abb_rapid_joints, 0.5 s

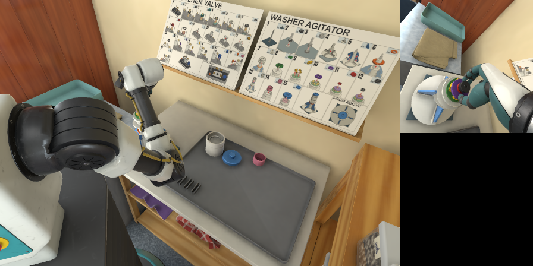R joints 17 24 121 33 -98 0, 469 -283 279, 0 -1 -100, 96 29 0, 35, tips 16 22 124, 24 72 126, 6 72 125, -10 40 62, -21 39 56. Torso joints 426. Base. Camera -299 -286 820, 70 -22 -68, -27 -96 3
MoveAbsJ [17.3,24.2,121.5,32.5,-98.1,-0.3], vmax, fine, tool0;
g_MoveTo 34.6;
Set_thumb [15.6,22.2,123.8];
Set_index [24.3,71.8,125.6];
Set_middle [6.1,71.6,125.1];
Set_ring [-9.9,40.5,61.7];
Set_little [-21.3,39.1,56.1];
Set_torso [425.5];
Set_base [0.0,0.0,0.0];

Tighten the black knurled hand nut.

MoveAbsJ [28.3,32.5,104.4,70.6,-106.1,-43.9], vmax, fine, tool0;
g_MoveTo 28.5;
Set_thumb [14.9,26.9,124.6];
Set_index [24.1,71.3,125.7];
Set_middle [6.1,71.8,125.1];
Set_ring [-9.8,40.4,66.0];
Set_little [-21.4,39.1,58.8];
